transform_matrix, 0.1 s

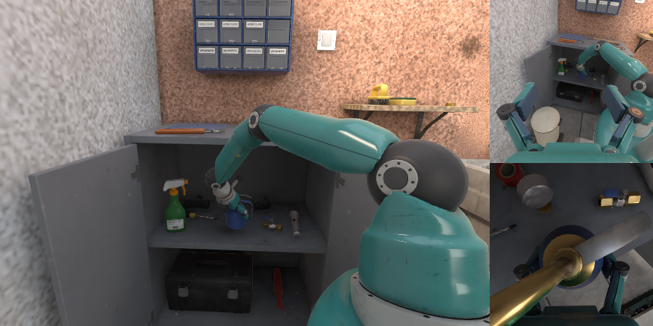R 335 -742 578, -25 -52 -82, -89 45 -1, 76. L 344 73 1055, 19 -98 -11, -98 -20 6, 96. Camera 278 112 1018, 3 -97 -26, -100 -4 2
right matrix: -0.375 -0.892 -0.252 0.335 -0.728 0.451 -0.516 -0.742 0.574 -0.010 -0.819 0.578; gripper: 0.076
left matrix: 0.079 -0.979 0.191 0.344 -0.099 -0.198 -0.975 0.073 0.992 0.058 -0.113 1.055; gripper: 0.096

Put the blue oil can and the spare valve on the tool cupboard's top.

right matrix: -0.373 -0.892 -0.254 0.339 -0.730 0.452 -0.512 -0.698 0.572 -0.006 -0.820 0.606; gripper: 0.065
left matrix: 0.078 -0.979 0.191 0.343 -0.099 -0.198 -0.975 0.073 0.992 0.057 -0.113 1.055
